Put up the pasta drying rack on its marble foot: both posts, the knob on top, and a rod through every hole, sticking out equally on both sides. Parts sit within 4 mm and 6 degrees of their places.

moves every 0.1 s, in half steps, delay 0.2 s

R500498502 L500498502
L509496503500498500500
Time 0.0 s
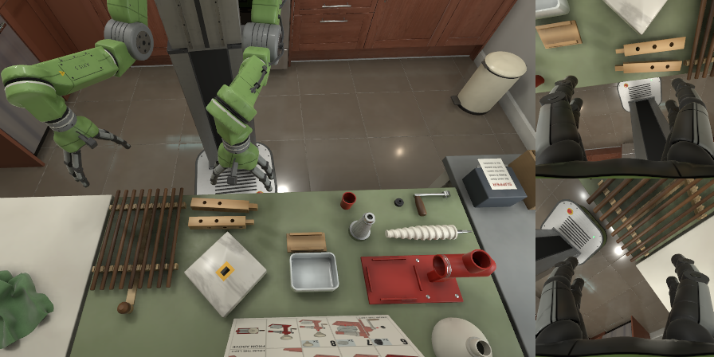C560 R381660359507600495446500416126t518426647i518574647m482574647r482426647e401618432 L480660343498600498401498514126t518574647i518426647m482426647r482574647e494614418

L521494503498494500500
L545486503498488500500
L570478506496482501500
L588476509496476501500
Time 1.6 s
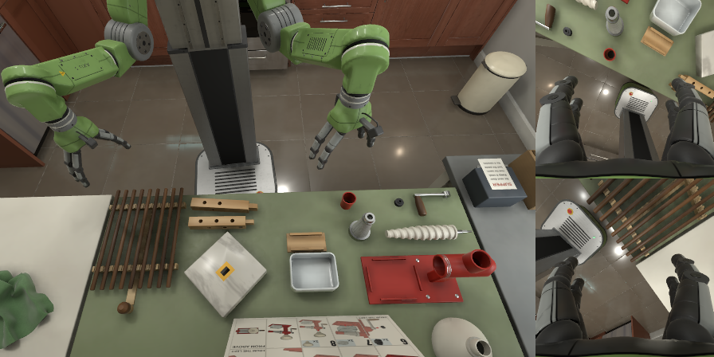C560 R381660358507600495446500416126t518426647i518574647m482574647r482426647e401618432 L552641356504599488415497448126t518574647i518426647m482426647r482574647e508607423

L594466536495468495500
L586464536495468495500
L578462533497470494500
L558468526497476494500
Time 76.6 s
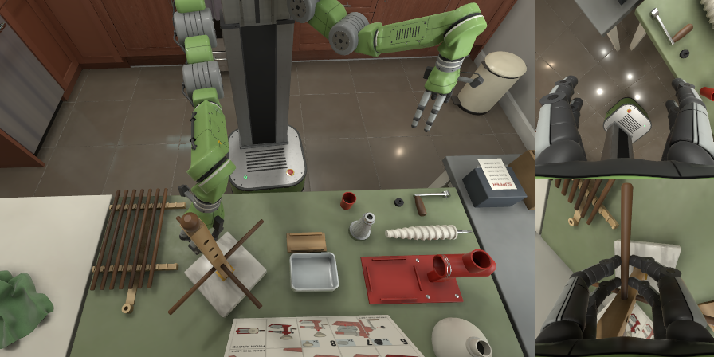C560 R454674304473592472561539569007t519490647i518512647m482511647r482488647e456625397 L622661401514598486437498422126t518574647i518426647m482426647r482574647e560632456

hold
hold
Rt500506497i500491496m500491496r500507497
Rt500502499i500497499m500497499r500503499
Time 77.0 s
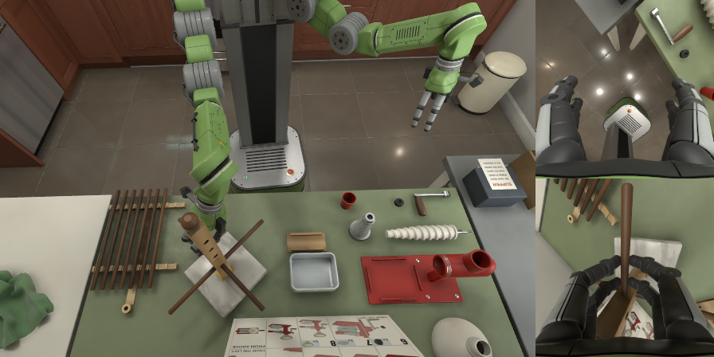C560 R454674303473592471561539569007t519490647i518512647m482511647r482488647e456625397 L622661401514598486437498422126t518574647i518426647m482426647r482574647e560632456

Rt500499500i500501500m500501500r500499500
Rt500499500i500501500m500501500r500499500
Rt500498500i500502500m500502500r500498500
Rt500498500i500502500m500502500r500498500
Rt500494500i500505500m500506500r500495500
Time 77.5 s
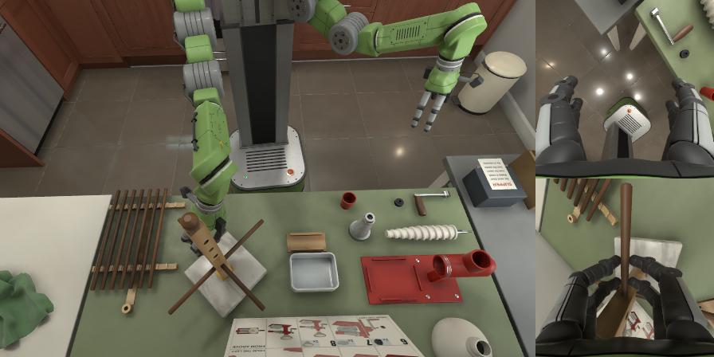C560 R454674303473592471561539569011t519487647i518514647m482513648r482486647e456625397 L622661401514598486437498422126t518574647i518426647m482426647r482574647e560632456

Rt500494500i500505500m500506500r500495500
Rt500495499m500505499
Ri500501499
Rm500501499
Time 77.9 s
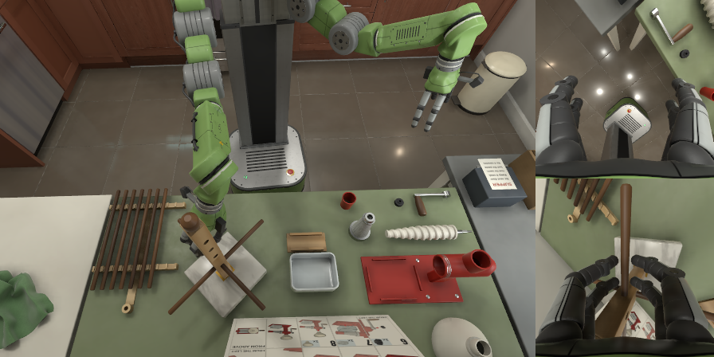C560 R454674303473592471561539569022t519481647i518519647m482519647r482481647e456625397 L622661401514598486437498422126t518574647i518426647m482426647r482574647e560632456

hold
Rr500501500
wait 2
R499492504
R500482510
R501468518
R498458529502504500500
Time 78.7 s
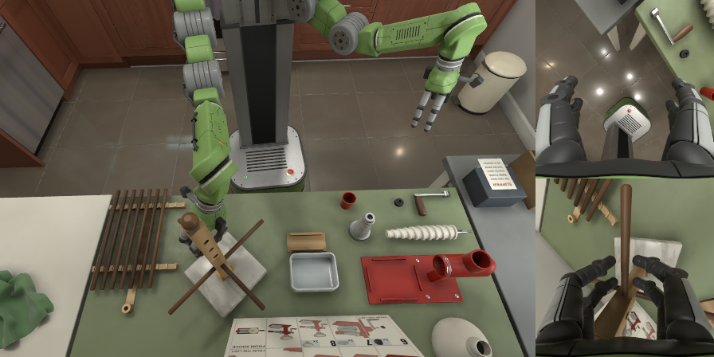C560 R454673304473592471561539569022t519480646i518519646m482519646r482481647e456625398 L622661401514598486437498422126t518574647i518426647m482426647r482574647e560632456

R484454541502510498500
R466458554501518496500
R447474565503526493500
R432490571503532491500
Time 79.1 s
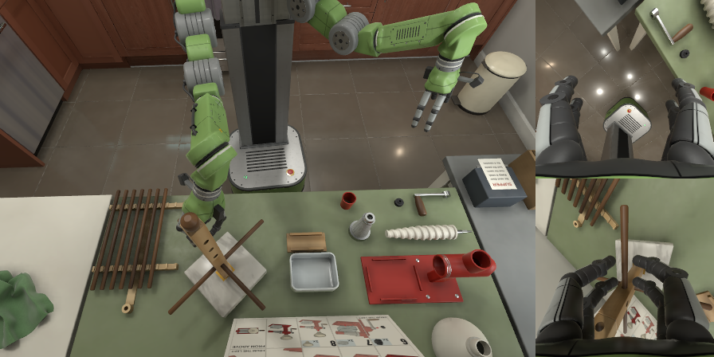C560 R452663312473592473566538565022t519480646i518519646m482519646r482481647e454627402 L622661401514598486437498422126t518574647i518426647m482426647r482574647e560632456

R424508570503534493500
R421522566505536495500
R422538558506538497500
R425550550504538499500
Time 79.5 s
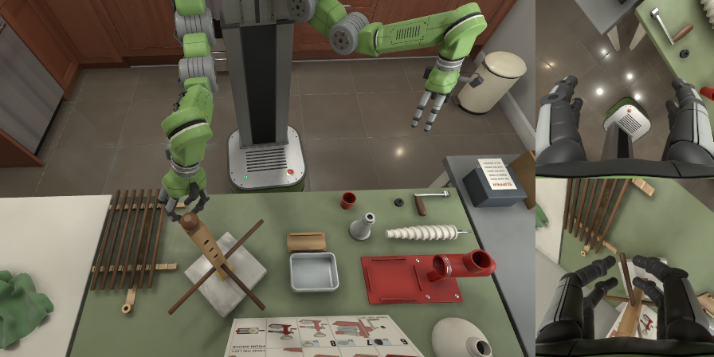C560 R439663325473594479580534550022t519480646i518519646m482519646r482481647e447632411 L622661401514598486437498422126t518574647i518426647m482426647r482574647e560632456

R427562539504536501500
R430568531505536503500
R438572519503536506500
R447574510501534508500
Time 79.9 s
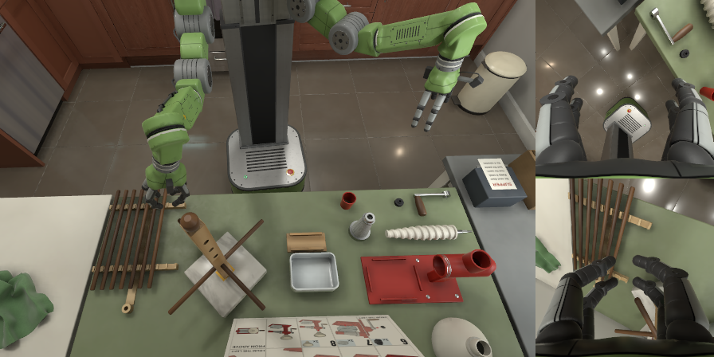C560 R423675335469595489591532527022t519480646i518519646m482519646r482481647e442639416 L622661401514598486437498422126t518574647i518426647m482426647r482574647e560632456

R460568502499528506500
R473562498499520504500
R486544498499510504500
R494526501498504502500
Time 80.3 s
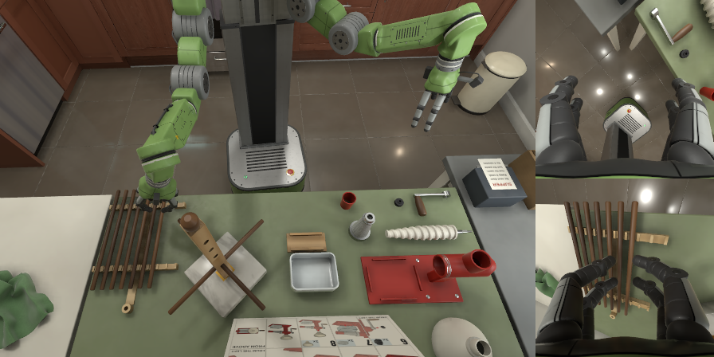C560 R412692337464593499593536505022t519480646i518519646m482519646r482481647e439643414 L622661401514598486437498422126t518574647i518426647m482426647r482574647e560632456

R498510502
R500502502
hold
hold
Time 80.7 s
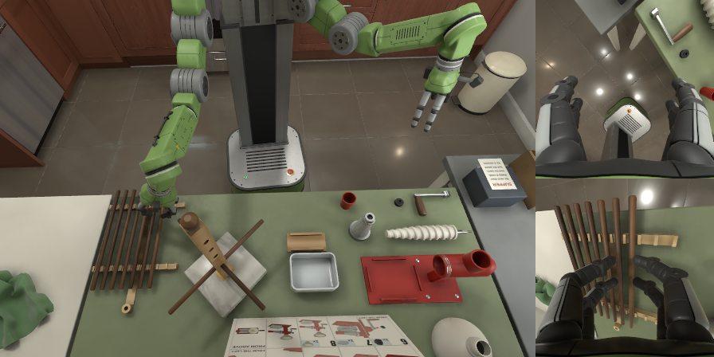C560 R411696337463593499593537502022t519480646i518519646m482519646r482481647e439644414 L622661401514598486437498422126t518574647i518426647m482426647r482574647e560632456

R500508500
R500518502
R500528502
R500534502
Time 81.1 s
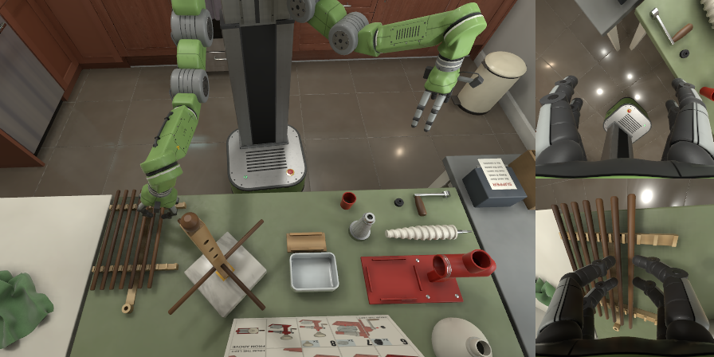C560 R411698337463593499593537503022t519480646i518519646m482519646r482481647e439644414 L622661401514598486437498422126t518574647i518426647m482426647r482574647e560632456

R500536502
R498530502
R498520502
R498512502
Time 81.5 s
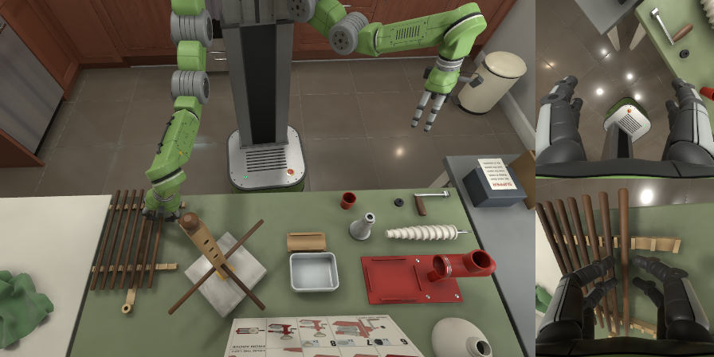C560 R411705337463593499593537503022t519480646i518519646m482519646r482481647e440646414 L622661401514598486437498422126t518574647i518426647m482426647r482574647e560632456

R500506502
hold
hold
hold
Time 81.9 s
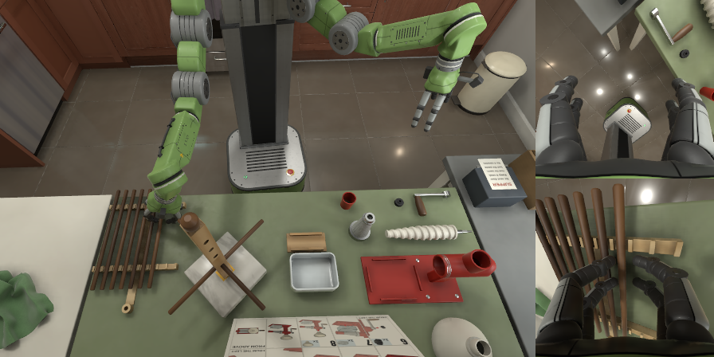C560 R411707337463593499593537503022t519480646i518519646m482519646r482481647e439646415 L622661401514598486437498422126t518574647i518426647m482426647r482574647e560632456

R498498502t500504500i500496500m500495500r500506499
R496498501
R494498501t500504500
R494498503t500504500i500496500m500495500r500505500
Rt500504500i500496500m500495500
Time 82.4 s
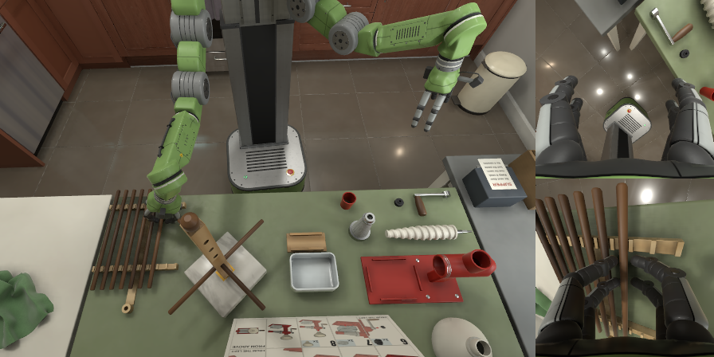C560 R411707337463593499593537503015t519484646i518515646m482515646r482486646e439646414 L622661401514598486437498422126t518574647i518426647m482426647r482574647e560632456

Rt500504500i500496500r500504500
Rt500504500i500496500m500501500r500499500
Rt500501499i500497499m500496498r500504498
Rt500504498i500492497m500491496r500509496
Rt500506497i500490495m500488495r500512495
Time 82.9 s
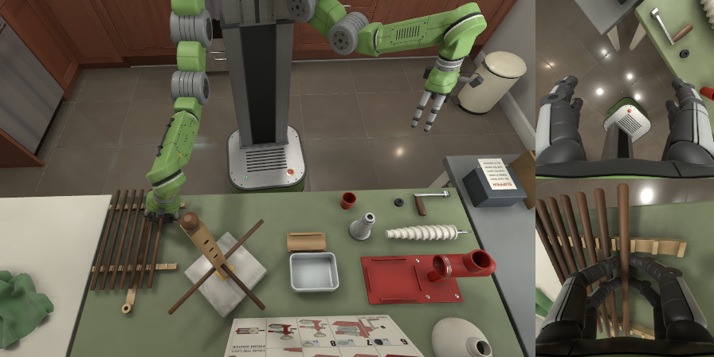C560 R410707337463593499593537503009t519488647i518513647m482513647r482487647e439646415 L622661401514598486437498422126t518574647i518426647m482426647r482574647e560632456

R498498500i500491496m500489496r500511496
R498490500
R500480502
R503462504498500500500
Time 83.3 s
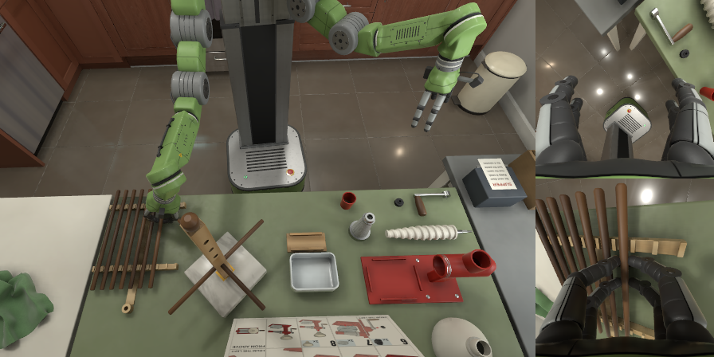C560 R410707337463593499593537503007t519488646i518511646m482512646r482488646e439646414 L622661401514598486437498422126t518574647i518426647m482426647r482574647e560632456

R507446507
R518434515493504497500
R532426526491506493500
R546422536489508492500
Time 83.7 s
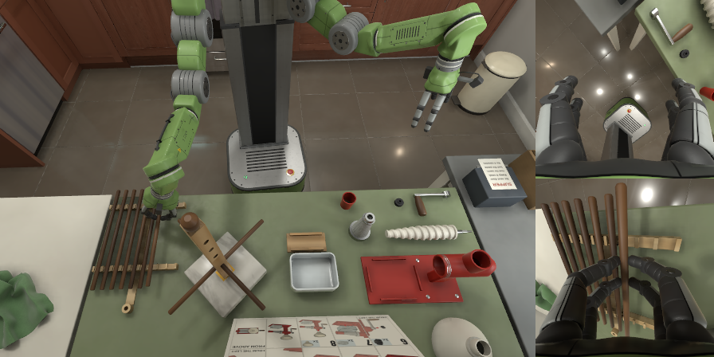C560 R412698338463593498593537502007t519488646i518511646m482512646r482488646e440646417 L622661401514598486437498422126t518574647i518426647m482426647r482574647e560632456

R557422542486510490500
R561424543486512488500
R565428543488512486500
R571432542489512483500
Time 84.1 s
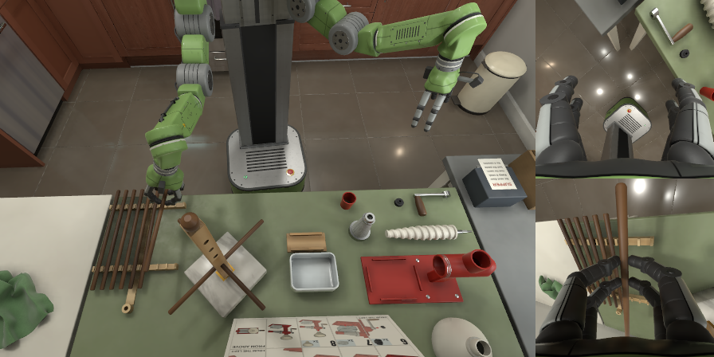C560 R422681345469594490595531493007t519488646i518511646m482512646r482488646e443646426 L622661401514598486437498422126t518574647i518426647m482426647r482574647e560632456

R575436541491512481500
R579444539494516477500
R584454536496518474500
R590466531498520472500
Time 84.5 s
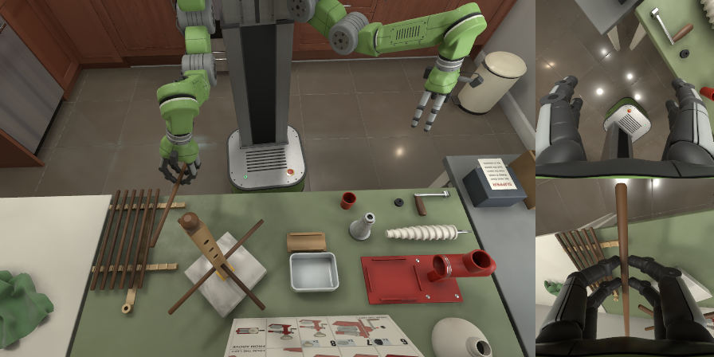C560 R441665354482597483597515480007t519488646i518511646m482512646r482488646e446642432 L622661401514598486437498422126t518574647i518426647m482426647r482574647e560632456

R593478525498522472500
R593494516500524472500
R592504506502524471500
R592514496502526471500
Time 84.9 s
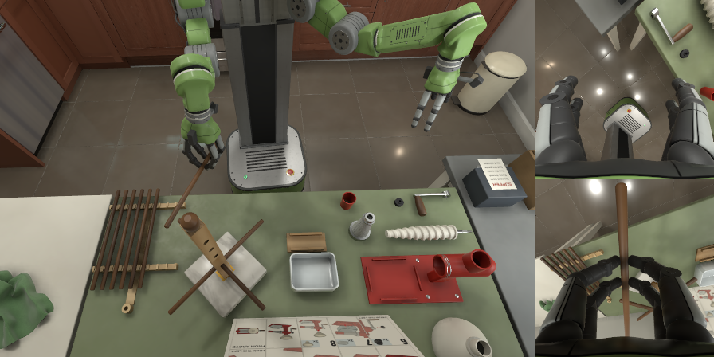C560 R458660359496598482594498466007t519488646i518511646m482512646r482488646e448639435 L622661401514598486437498422126t518574647i518426647m482426647r482574647e560632456

R593522486500526472500
R596524478498524474500
R595524470498524474500
R593520462496522476500
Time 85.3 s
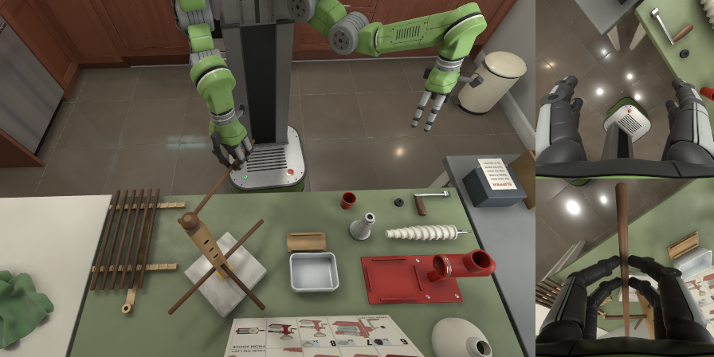C560 R479664357512598481584480449007t519488646i518511646m482512646r482488646e454647429 L622661401514598486437498422126t518574647i518426647m482426647r482574647e560632456

R593512458495518479500
R586504455493514483500
R574500455494510487500
R548496458494508489500
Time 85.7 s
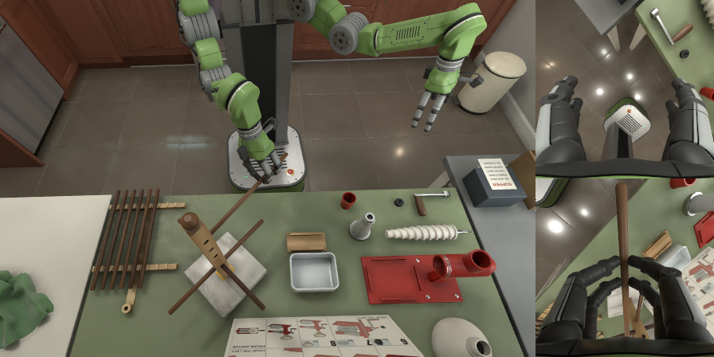C560 R500668348523595477572468438007t519488646i518511646m482512646r482488646e461650421 L622661401514598486437498422126t518574647i518426647m482426647r482574647e560632456

R521496466
R501496478
R492498487
Re492478511
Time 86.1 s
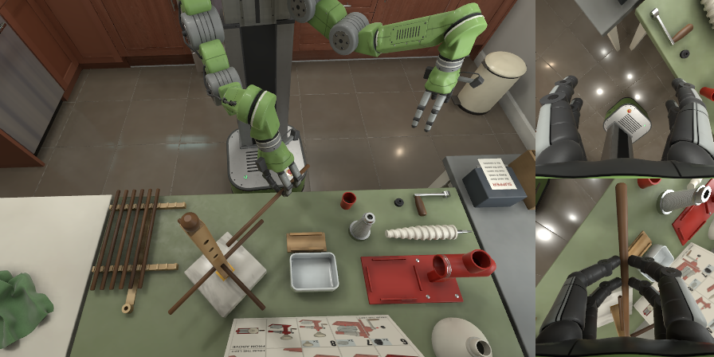C560 R509668339527593474567462436007t519488646i518511646m482512646r482488646e464648417 L622661401514598486437498422126t518574647i518426647m482426647r482574647e560632456

R496498501498500498500
Re496476511
hold
Rt500507497i500493497m500491497
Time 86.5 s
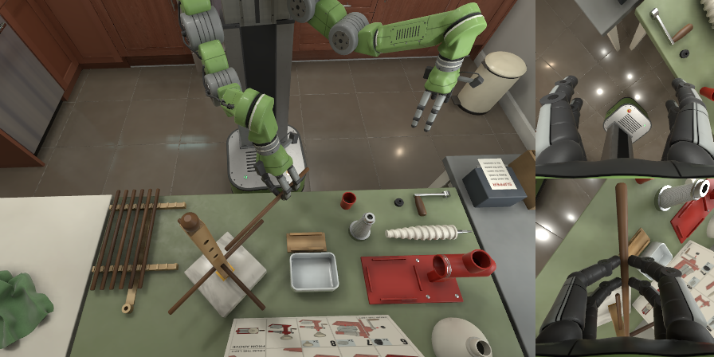C560 R508668338528592473567461436007t519488646i518511646m482512646r482488646e463648417 L622661401514598486437498422126t518574647i518426647m482426647r482574647e560632456

R496498501
R494498499
R489498496
R487498494
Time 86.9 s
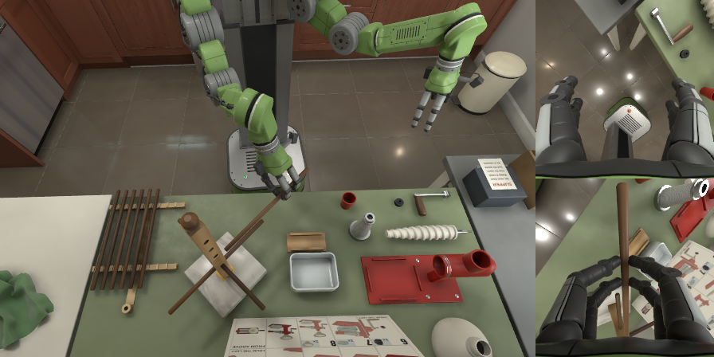C560 R507668337528592473567461436007t519489646i518512646m482512647r482489646e463648416 L622661401514598486437498422126t518574647i518426647m482426647r482574647e560632456

R487498492
R486498490
R484498486
R479498481
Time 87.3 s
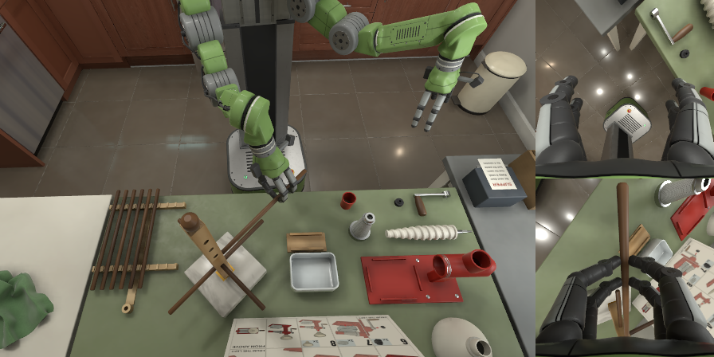C560 R505668335528592473567461436007t519489646i518512646m482512647r482489646e462647415 L622661401514598486437498422126t518574647i518426647m482426647r482574647e560632456

R474498476500502500500
R469498468
R462498461
R455498454
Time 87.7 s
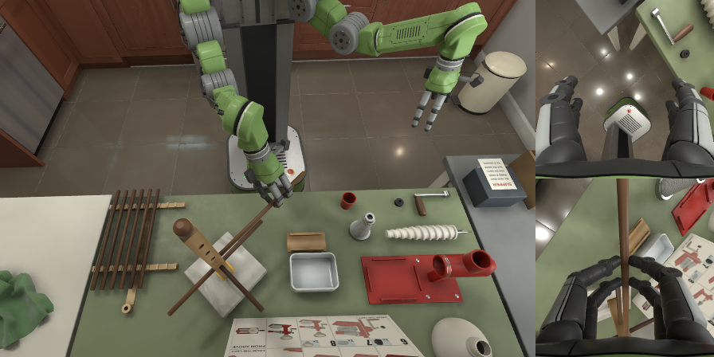C560 R501668331528592473566461436007t519489646i518512646m482512647r482489646e460645412 L622661401514598486437498422126t518574647i518426647m482426647r482574647e560632456

R453498455t500503499i500493498m500492497
R453498455r500505498
R455496456t500496503i500504503m500501502r500498503
R470498474t500500502i500500502m500499501r500500502
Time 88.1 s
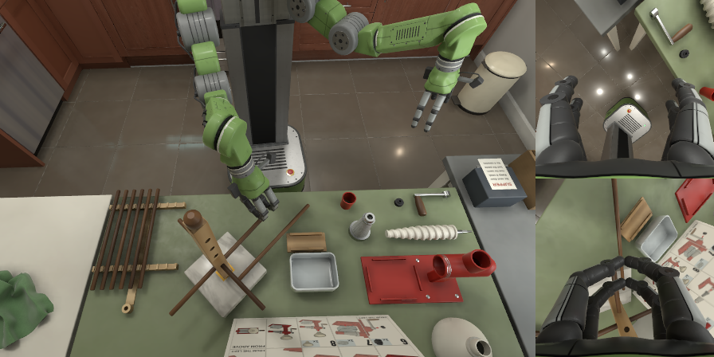C560 R491668320528592473566461436000t519493644i518506644m482507645r482494644e457641406 L622661401514598486437498422126t518574647i518426647m482426647r482574647e560632456

R489498494t500501502i500499502m500498501r500502502
Rt500504500i500497500m500496500r500503500
R498498502500500500500t500501500i500499500m500498500r500502499
Rt500505498i500493497m500492497r500508496
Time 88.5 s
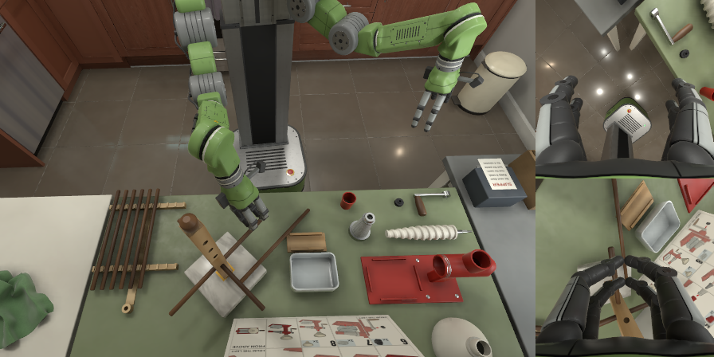C560 R488668317528592473566461436000t519493647i518507647m482507647r482493647e455640404 L622661401514598486437498422126t518574647i518426647m482426647r482574647e560632456

Rt500507496i500489495m500488494r500512494
Rt500507497r500512495
Rt500503499i500495498m500494498r500506498
Rt500502499i500496498m500495498
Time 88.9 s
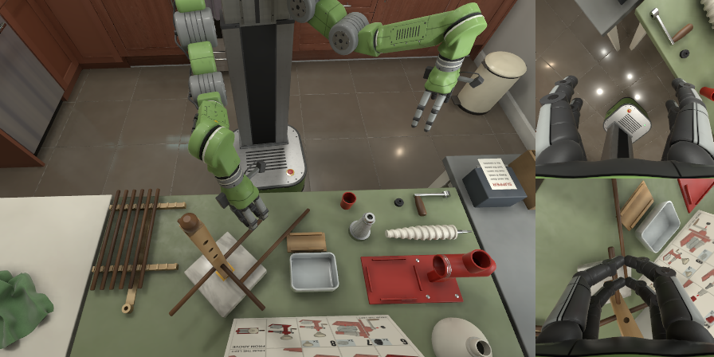C560 R487668317528592473566461436000t519494646i518506646m482506646r482494646e455639403 L622661401514598486437498422126t518574647i518426647m482426647r482574647e560632456

hold
hold
R512498502t500502499i500497499m500496498r500504498
R529496504498498500500t500497500i500503500m500502499r500498499
R554496510496498501500t500490500i500510500m500510499r500490499
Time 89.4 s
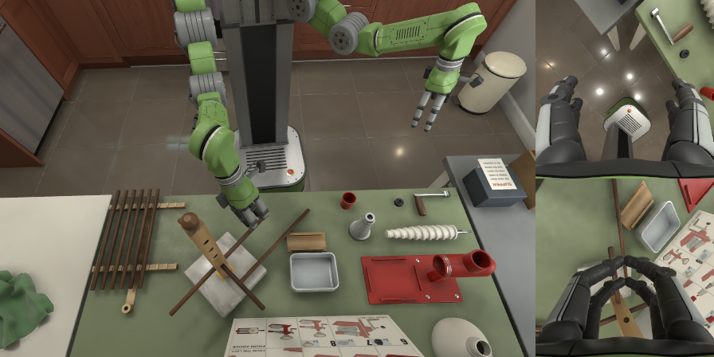C560 R489668317528592473566461436000t519493646i518506646m482506647r482494647e456639403 L622661401514598486437498422126t518574647i518426647m482426647r482574647e560632456

R576500519494496501500t500488500i500513500m500513500r500486500
R579520529493496505500
R570544534494498511500
R549570531494498513500r500498500
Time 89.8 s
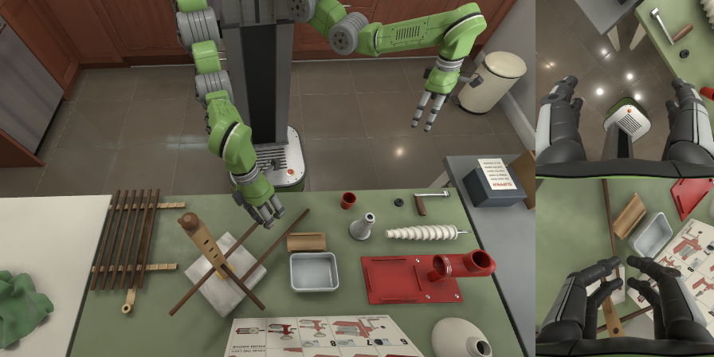C560 R503669320526592470569461439019t519482646i518517646m482517646r482483646e463640406 L622661401514598486437498422126t518574647i518426647m482426647r482574647e560632456

R530588522494498513500
R512592514497500509500m500499500
R503582510497500507500m500499500
R501558506
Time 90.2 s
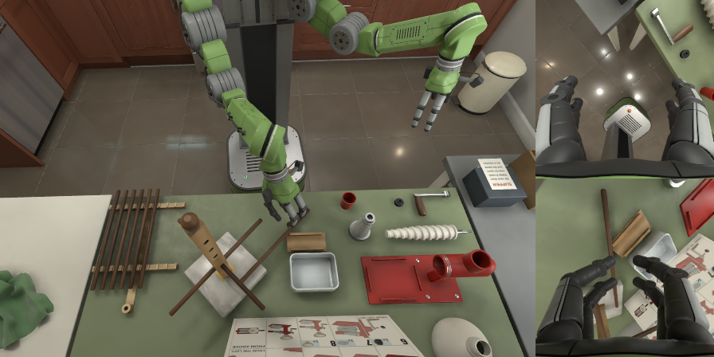C560 R511687324518593468573466440023t519481646i518519646m482520647r482480647e467645413 L622661401514598486437498422126t518574647i518426647m482426647r482574647e560632456

R499534504
R496514503
hold
hold
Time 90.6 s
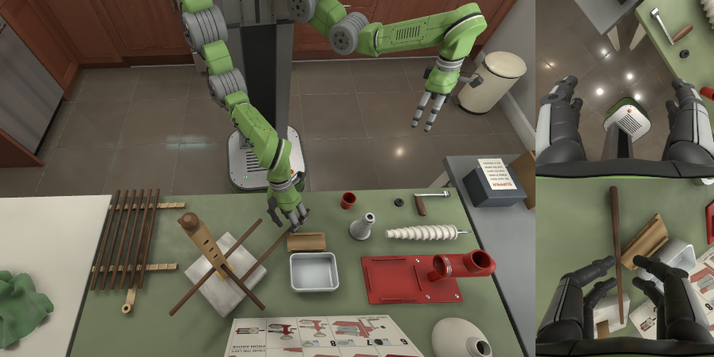C560 R511696325516593467573466441023t519481646i518519646m482519647r482480647e467647415 L622661401514598486437498422126t518574647i518426647m482426647r482574647e560632456

hold
hold
R498506500
R498514500
R498526500
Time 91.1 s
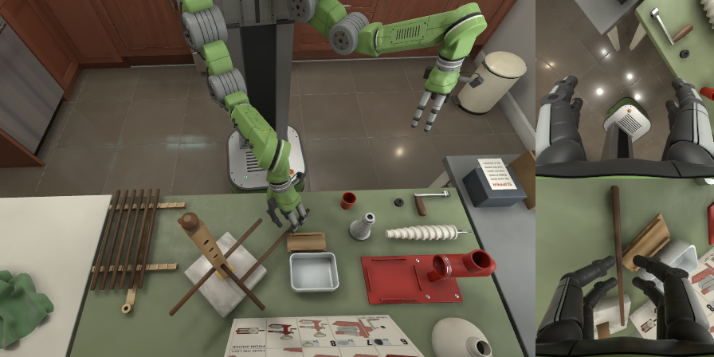C560 R511696325517593467573466441023t519481646i518519646m482519647r482480647e467647415 L622661401514598486437498422126t518574647i518426647m482426647r482574647e560632456

R498536502
R498536502
R496530503500500500500
R496520503
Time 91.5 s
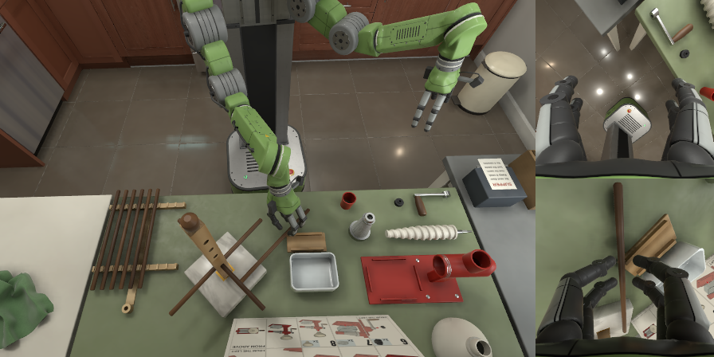C560 R511704325516593467573466441023t519481646i518519646m482519647r482480647e466647415 L622661401514598486437498422126t518574647i518426647m482426647r482574647e560632456

R498512502
R498504500
hold
hold
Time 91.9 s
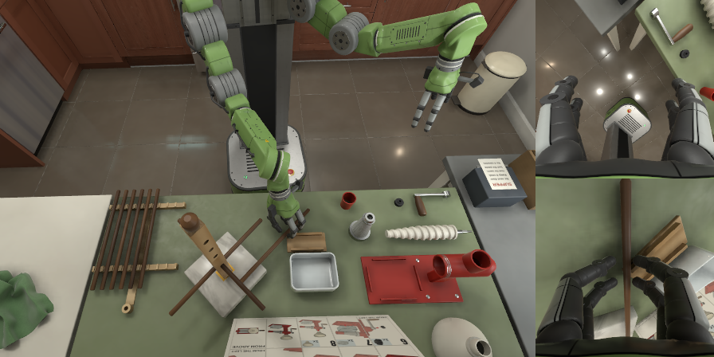C560 R511707325516593467573466441023t519481646i518519646m482519647r482480647e466647415 L622661401514598486437498422126t518574647i518426647m482426647r482574647e560632456

hold
R500498500t500504500i500496500m500495500r500505500
R502498500
R502498500t500504500i500496500m500495500r500505500
R502498500t500504500i500496500m500494500r500505500
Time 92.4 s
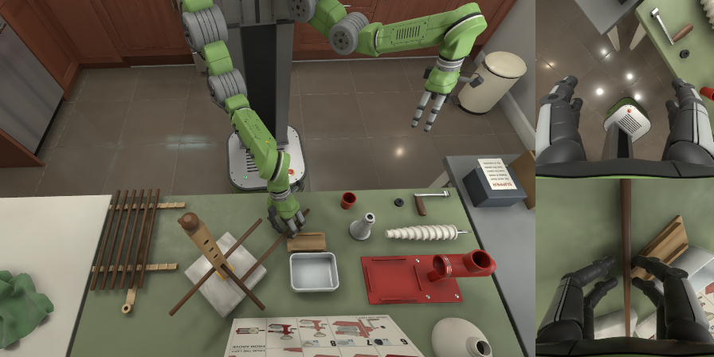C560 R512707324516593467573466441016t519484646i518516646m482515647r482484647e467647414 L622661401514598486437498422126t518574647i518426647m482426647r482574647e560632456

R500498500t500504500i500496500m500495500r500505500
Rt500504500i500496500m500494500r500505500
Rt500502500i500496500m500499499r500500499
Rt500501500i500499500m500496499r500503499
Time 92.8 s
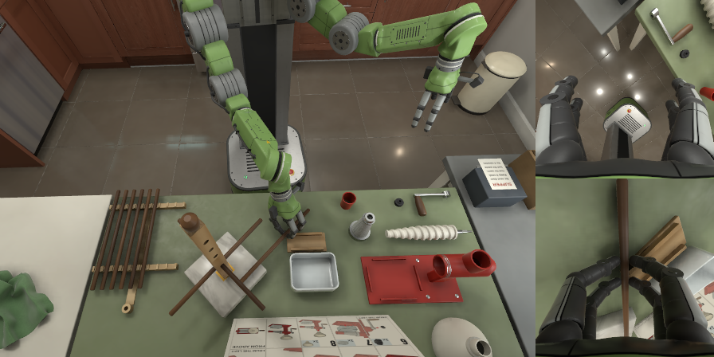C560 R512707324516593467573466441010t519487647i518513647m482512648r482487647e467647414 L622661401514598486437498422126t518574647i518426647m482426647r482574647e560632456

Rt500504498i500494497m500491496r500508497
Rt500507497i500490496m500487495r500512496
hold
R498492502
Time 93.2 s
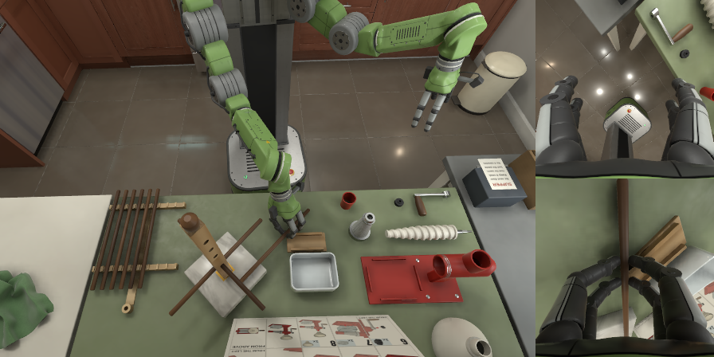C560 R512707324516593467573466441008t519488646i518512646m482512647r482488647e467647414 L622661401514598486437498422126t518574647i518426647m482426647r482574647e560632456

R498482502i500492497
R498464500
R500450502502500500500
R505436507504498499500
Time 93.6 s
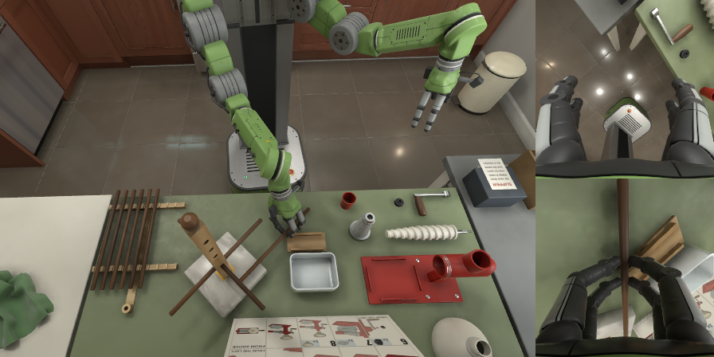C560 R512702324517593467573466441007t519488646i518512646m482511647r482488647e467647414 L622661401514598486437498422126t518574647i518426647m482426647r482574647e560632456

R510426515508496499500
R519424530510496497500
R523424543511498494500
R514424553509500491500
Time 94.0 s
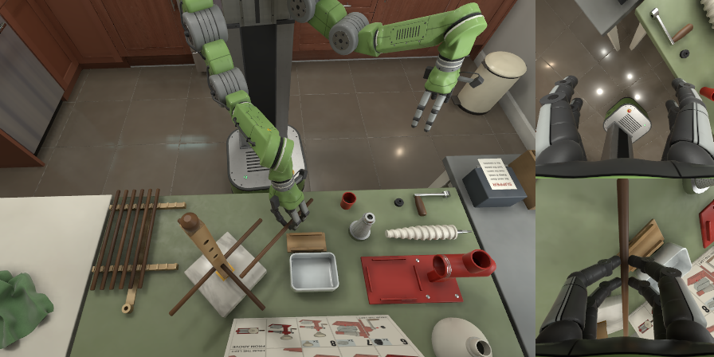C560 R515687329519594473574468441007t519488646i518512646m482511647r482488647e468645413 L622661401514598486437498422126t518574647i518426647m482426647r482574647e560632456

R500426555504502489500
R477436546502506490500
R460446528500508490500
R457464509501506492500
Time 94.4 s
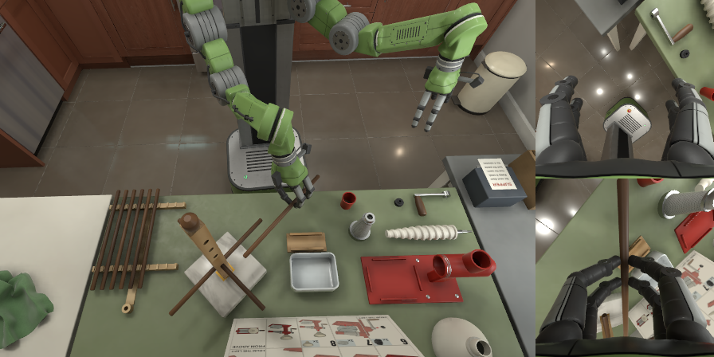C560 R514672339526593474569463438007t519488646i518512646m482511647r482488647e467647417 L622661401514598486437498422126t518574647i518426647m482426647r482574647e560632456

R463480493501504496500
R474490488500502498500
R486496490
R493498497
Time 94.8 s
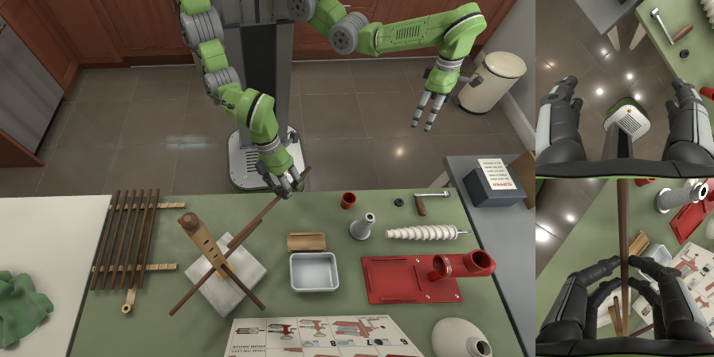C560 R507668338528592473566461436007t519488646i518512646m482511647r482488647e463647417 L622661401514598486437498422126t518574647i518426647m482426647r482574647e560632456

hold
hold
hold
R496498501
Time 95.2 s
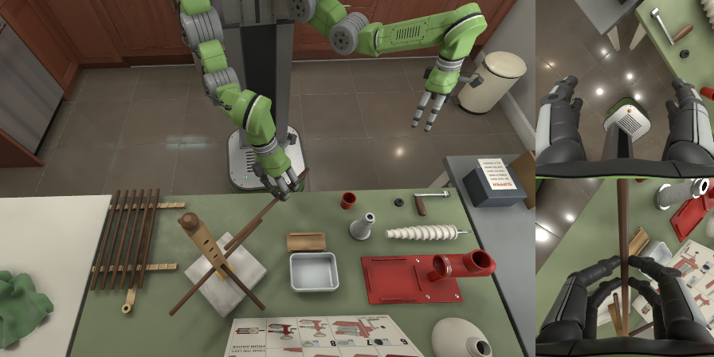C560 R507668337528592473566461436007t519488646i518512646m482511647r482488647e462647416 L622661401514598486437498422126t518574647i518426647m482426647r482574647e560632456

R495496497
R493494493
R491494493
R489496492
R489496492
